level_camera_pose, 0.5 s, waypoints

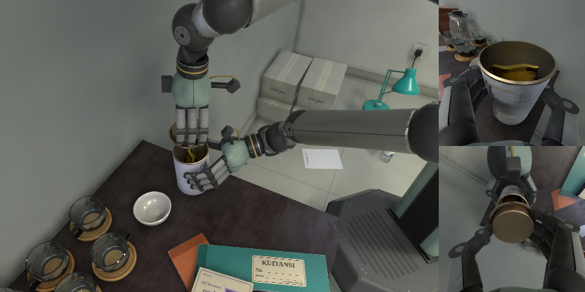R -69 513 525, -11 99 -1, 15 0 -99, 67, tips 0 -41 145, 23 41 147, 0 44 147, -23 37 147. L -71 647 520, -95 28 -16, -16 1 99, 76, tips 0 51 145, 23 -42 146, 0 -43 147, -23 -44 147. Camera 719, 0 74 67, 100 0 0
R483628381489599499515500401067t500500500i500500500m500500500r500500500 L482662380405528484484501599076t500500500i500500500m500500500r500500500

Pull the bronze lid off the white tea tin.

R486627375489599497530501404052t500531492i500487499m500481498r500478496 L482662380405528484484501599079t500501500i500499500m500499500r500499500
